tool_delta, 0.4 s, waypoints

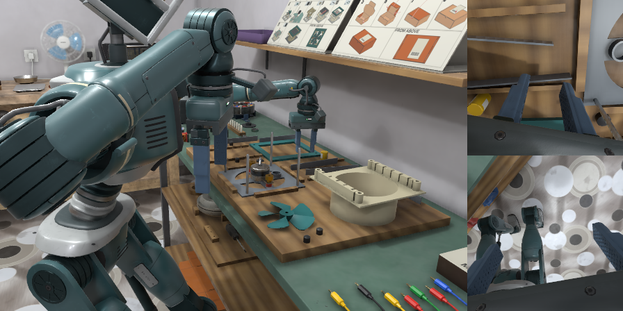R -32 233 606, 0 100 0, -18 0 -98, 110. L 240 427 1312, 0 100 0, -100 0 -8, 37. Base. Camera 1333, 0 33 95, 100 -1 0

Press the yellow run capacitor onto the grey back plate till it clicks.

L439434503500499435500 B500500500
